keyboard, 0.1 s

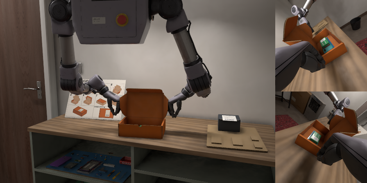R 204 390 1480, -6 100 2, -97 -7 24, 0, tips 13 39 124, 21 49 125, 5 49 125, -11 51 121, -29 52 110. L -140 391 1551, 6 100 -1, -98 6 17, 0, tips 15 -41 125, 21 -51 125, 5 -49 125, -11 -51 122, -29 -52 109. Base. Camera 498, 0 17 99, 100 1 0

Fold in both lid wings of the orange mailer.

R> a2 s1 L> d1 s1
